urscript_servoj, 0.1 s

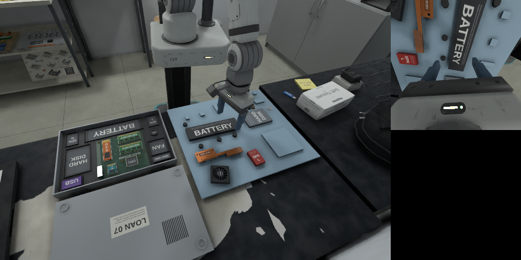R joints -14 36 117 -1 27 80, 516 111 70, 1 -1 -100, -90 -43 0, 80. Torso joints 486. Base. Camera 942 -93 536, -64 13 -76, 17 99 3
servoj([-0.2429, 0.6321, 2.0395, -0.0227, 0.4664, 1.3900])
rq_move(70)
set_torso([0.486])
set_base([0.000, 0.000, 0.0000])

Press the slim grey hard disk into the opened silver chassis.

servoj([-0.3626, 0.6373, 2.0320, -0.0028, 0.4696, 1.6447])
set_base([0.000, 0.000, -0.0006])
